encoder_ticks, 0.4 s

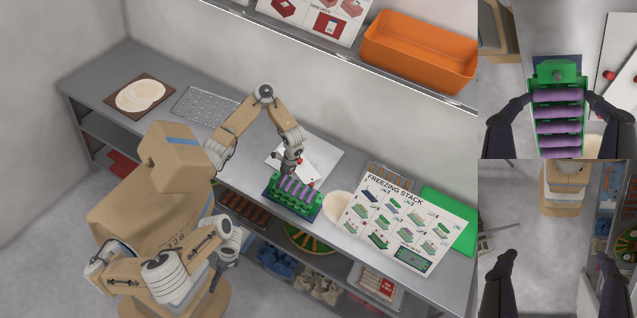R joints 136 -1 -103 106 -62 40 113, 283 -34 242, 0 0 -100, 0 100 0, 126, tips 0 -74 146, 0 74 147. L joints -3 114 -12 119 -64 13 30, 248 515 109, 0 0 -100, 0 100 0, 83, tips 0 52 146, 0 -48 147. Torso joints 530. Base. Camera 473 -448 1414, -27 57 -78, 84 53 9
3600,2033,878,3259,1346,2498,3330,126,0,-74,146,0,74,147,2010,3340,1912,3402,1318,2192,2394,83,0,52,146,0,-48,147,530,0,0,2048

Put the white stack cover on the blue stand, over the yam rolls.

3600,2034,878,3260,1346,2497,3331,126,0,-74,146,0,74,147,2057,3377,1915,3410,1295,2246,2398,105,0,60,146,0,-60,147,530,0,0,2048
